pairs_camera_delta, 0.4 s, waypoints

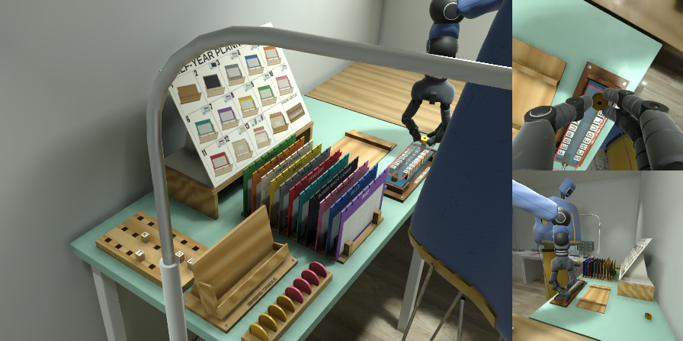R 474 -98 1548, 0 83 55, 96 15 -22, 14, tips 0 -19 176, 15 18 177, -15 18 177. Base. Camera 856, 0 -83 -56

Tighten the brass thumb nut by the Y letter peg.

position x=+1 y=+0 z=+1 rotation rx=-0.1 ry=+32.4 rz=+21.6 grip=-14 thumb thumb_x=+0 thumb_y=+15 thumb_z=-6 index index_x=+0 index_y=-10 index_z=-3 middle middle_x=+0 middle_y=-12 middle_z=-4 | base forward=+0 left=+0 turn_left=+0.0
